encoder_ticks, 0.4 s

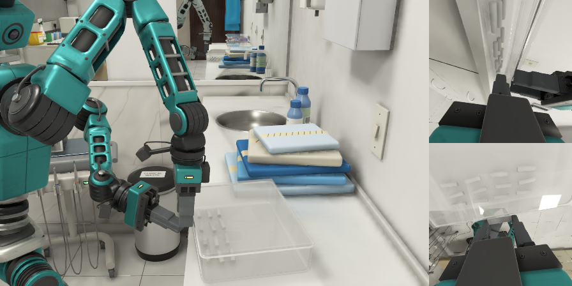R joints 137 -7 135 135 63 38 124, 251 -375 933, -6 4 -100, -59 -81 0, 49. L joints 66 -23 -118 86 -19 -46 -169, 246 -354 898, 32 -92 -25, 8 -23 97, 0. Torso joints 197. Camera -209 -927 1362, 66 66 -35, 71 -71 -1
3601,1973,3585,3583,2762,2476,3454,49,2803,1785,709,3032,1832,1530,129,0,197

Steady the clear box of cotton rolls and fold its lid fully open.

3612,1958,3601,3608,2779,2466,3449,39,2805,1782,712,3017,1832,1543,133,0,197
